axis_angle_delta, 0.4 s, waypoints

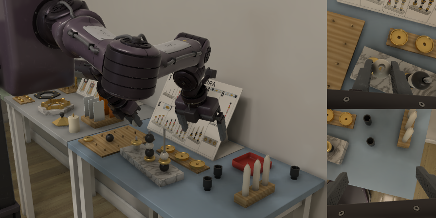R 392 -346 270, 41 13 -90, 29 -96 0, 110. L 450 64 157, 60 11 -79, 18 -98 0, 28. Base. Camera -353 -1063 709, 60 72 -34, 77 -64 0

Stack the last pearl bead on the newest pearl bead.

right position: 0.0 0.0 0.0
left position: -0.4 -12.0 4.5; rotation: -0.01 0.01 -1.00 24.5; gripper: 2.2
base: 0.0 0.0 0.0
